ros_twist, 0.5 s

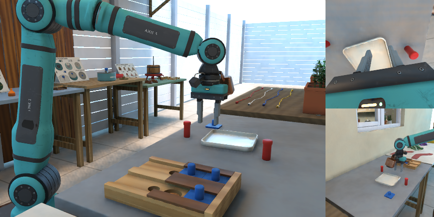R 519 402 88, 0 -1 -100, -97 -25 0, 44. Camera 1029 -352 304, -68 71 -19, 72 69 0

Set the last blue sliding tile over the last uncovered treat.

twist: {linear: {x: -0.113, y: 0.206, z: -0.005}, angular: {x: -0.01, y: -0.01, z: 0.02}}
gripper: {position: 0.044}
